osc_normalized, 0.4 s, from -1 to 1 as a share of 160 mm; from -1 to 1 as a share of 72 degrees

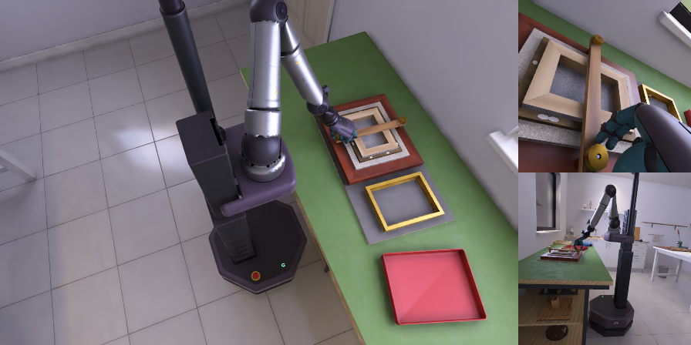R 412 86 914, -1 -1 -100, 88 -47 -1, 35, tips 15 22 124, 24 72 125, 6 72 125, -10 41 66, -21 39 60. Base. Camera -82 -456 1989, 12 43 -90, 94 -35 -4

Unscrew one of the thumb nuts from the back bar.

[0.003, 0.021, 0.010, 0.007, -0.007, -0.588, 0.28, 0.000, 0.000, 0.000, 0.000, 0.000, 0.000, 0.000, 0.000, 0.000, 0.000, 0.000, 0.000, 0.000, 0.000, 0.000, 0.000, 0.000, 0.000]
